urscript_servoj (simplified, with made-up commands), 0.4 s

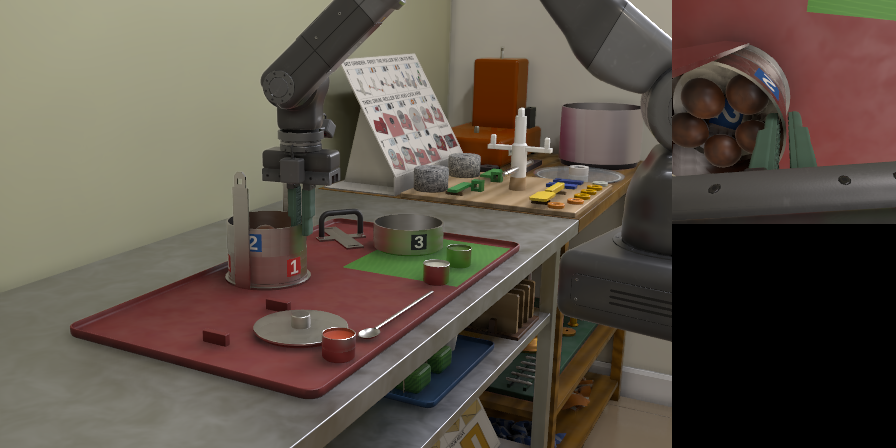R joints -25 53 81 0 46 95, 575 173 93, 0 0 -100, -94 -35 0, 8. Torso joints 481. Base. Camera -274 1073 406, 63 -73 -24, -76 -65 0
servoj([-0.4449, 0.9193, 1.4147, -0.0049, 0.8053, 1.6635])
rq_move(237)
set_torso([0.481])
set_base([0.000, 0.000, 0.0000])

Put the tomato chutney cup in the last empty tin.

servoj([-0.4783, 0.8485, 1.4445, -0.0053, 0.8472, 1.6973])
rq_move(144)
